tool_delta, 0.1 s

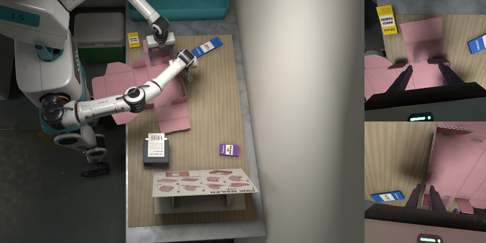R 49 1533 845, -7 95 30, -98 0 -21, 32. L -51 1519 912, -2 100 -1, 98 2 21, 88. Base. Camera 1616, 4 94 35, 100 -4 0

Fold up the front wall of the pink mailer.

R503499508500500500470 L501501510504500501501 B500500500
